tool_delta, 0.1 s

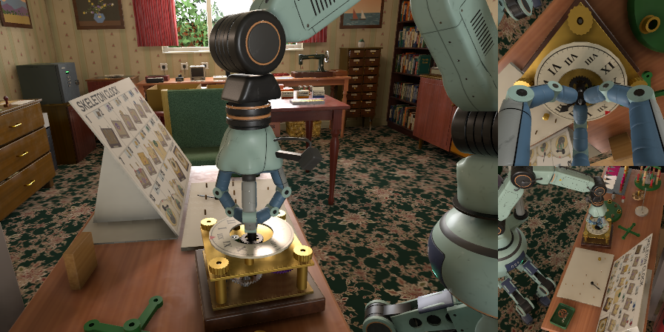R -1 253 460, 1 100 0, -89 0 -46, 10, tips 0 -13 132, 11 6 132, -12 6 132. Base. Camera 360, -1 33 94, 100 2 0

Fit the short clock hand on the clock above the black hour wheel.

R500500504500500500490t500503498i496498498m504498498
